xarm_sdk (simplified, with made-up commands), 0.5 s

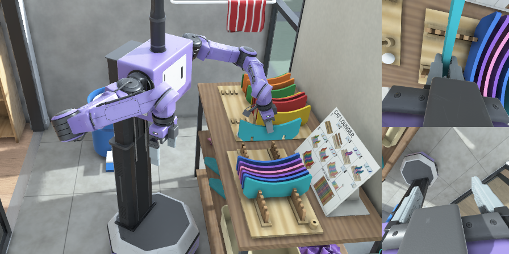R 329 -429 419, 0 0 -100, 0 -100 0, 94. L 522 174 203, 25 17 -95, 56 -83 0, 15. Base. Camera 838 -1285 1244, -35 73 -59, 89 46 4
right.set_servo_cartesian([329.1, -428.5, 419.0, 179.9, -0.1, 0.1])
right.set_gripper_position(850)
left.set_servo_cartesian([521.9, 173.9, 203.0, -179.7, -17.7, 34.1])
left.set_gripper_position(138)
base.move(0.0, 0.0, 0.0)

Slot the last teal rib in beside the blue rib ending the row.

right.set_servo_cartesian([329.0, -428.7, 419.1, 180.0, -0.2, 0.0])
left.set_servo_cartesian([548.1, 101.6, 154.5, -180.1, -17.8, 34.1])
left.set_gripper_position(56)
